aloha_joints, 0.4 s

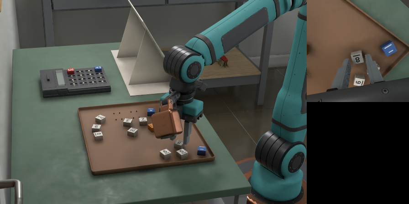R joints -24 -11 122 0 70 -24, 480 184 40, 0 0 -100, -74 67 0, 31. Base. Camera 821 1364 791, -19 -86 -46, -98 21 2
[-0.414, -0.200, 2.124, -0.004, 1.218, -0.423, 0.28, 0.000, 0.000, 0.000]

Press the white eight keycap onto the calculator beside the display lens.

[-0.413, -0.196, 2.140, -0.002, 1.195, -0.422, 0.28, 0.000, 0.000, 0.000]
